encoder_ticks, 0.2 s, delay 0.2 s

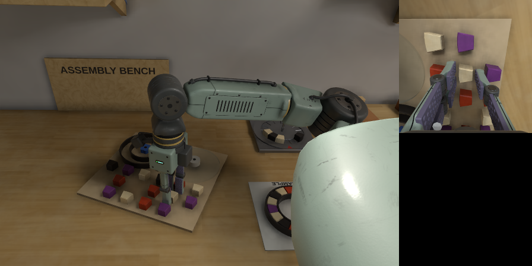R joints 16 100 -76 114 105 -98 -146, 539 292 36, 0 0 -100, -92 39 0, 29. Torso joints 610. Base. Camera 44 261 543, 82 -5 -57, -4 -100 3
2225,3187,1183,3349,3247,928,390,29,610,0,0,2048

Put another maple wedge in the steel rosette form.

2226,3185,1181,3350,3245,928,390,18,610,0,0,2048
